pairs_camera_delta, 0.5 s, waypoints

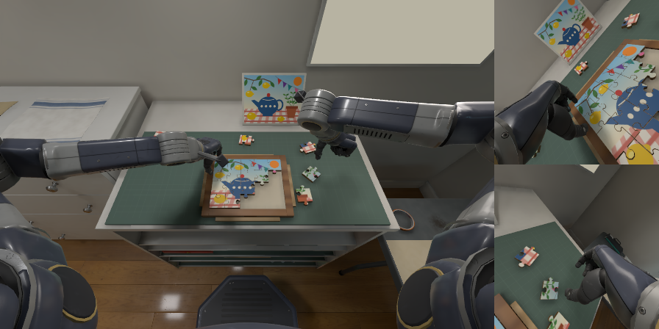R 250 -36 610, 2 58 82, 94 -29 19, 32, tips 15 14 125, 15 79 125, 6 43 74, -10 40 66, -21 39 59. L -109 -3 664, 1 56 83, -32 78 -53, 32, tips 15 -14 124, 15 -79 125, 6 -43 74, -10 -40 66, -21 -40 59. Base. Head 0 54. Camera 606, 0 -59 -81

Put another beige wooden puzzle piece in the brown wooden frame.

R: position x=-14 y=+26 z=+37 rotation rx=-0.3 ry=+25.6 rz=+35.2 thumb thumb_x=+0 thumb_y=+0 thumb_z=+0 index index_x=+0 index_y=+0 index_z=+0 middle middle_x=+0 middle_y=+0 middle_z=+0 ring ring_x=+0 ring_y=+0 ring_z=-1 little little_x=+0 little_y=+0 little_z=+0 | L: position x=-128 y=-30 z=+23 rotation rx=-0.4 ry=-27.5 rz=-37.3 grip=+1 thumb thumb_x=+0 thumb_y=+0 thumb_z=+0 index index_x=+0 index_y=+0 index_z=+0 middle middle_x=+0 middle_y=+0 middle_z=+0 ring ring_x=+0 ring_y=+0 ring_z=+0 little little_x=+0 little_y=+0 little_z=+0 | base forward=+0 left=+0 turn_left=+0.0
